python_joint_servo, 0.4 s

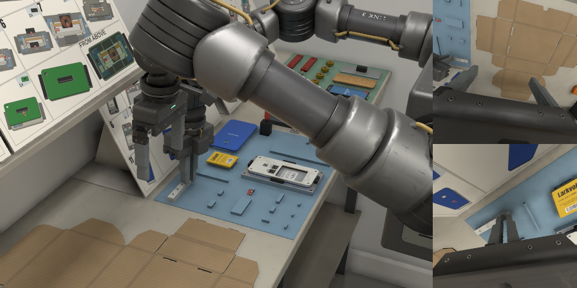R joints 95 4 -117 67 -67 15 -7, 605 -92 24, 0 0 -100, -30 -95 0, 9. L joints 120 17 -114 96 -73 27 167, 537 147 215, 0 0 -100, 0 100 0, 110. Torso joints 702. Base. Camera 17 1048 823, 36 -79 -49, -90 -43 4
right.servo_j([1.664, 0.065, -2.040, 1.177, -1.170, 0.257, -0.122])
right.gripper.move(0.009)
left.servo_j([2.095, 0.293, -1.985, 1.676, -1.268, 0.471, 2.921])
left.gripper.move(0.110)
torso.move(0.702)
base.move(0.000, 0.000, 0.000)

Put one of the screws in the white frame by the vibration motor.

right.servo_j([1.663, 0.065, -2.038, 1.175, -1.172, 0.256, -0.116])
right.gripper.move(0.000)
